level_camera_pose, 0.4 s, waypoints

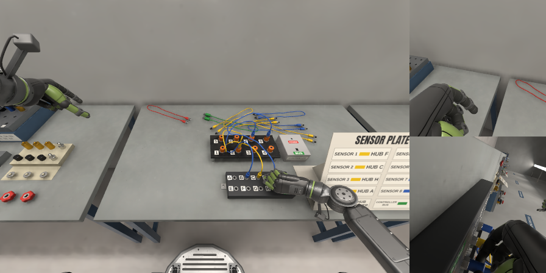R 263 567 314, -25 40 88, -96 -1 -27, 0, tips 16 36 105, 19 57 108, 7 45 63, -10 43 56, -22 41 51. L -362 283 371, 36 88 30, 64 0 -77, 48, tips 15 -4 124, 15 -90 125, 7 -44 75, -10 -40 66, -21 -39 59. Base. Head 0 48. Camera 620, 0 74 67, 100 0 0
R566642328475540588404499473000t500500500i500500500m500500500r500500500l500500500 L410571343536588530564500423048t500500500i500500500m500500500r500500500l500500500 B500500500 E500500

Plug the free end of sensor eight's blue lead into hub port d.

R566642328475540588404499473008t500494501i499506500m500499502 Ll501500500
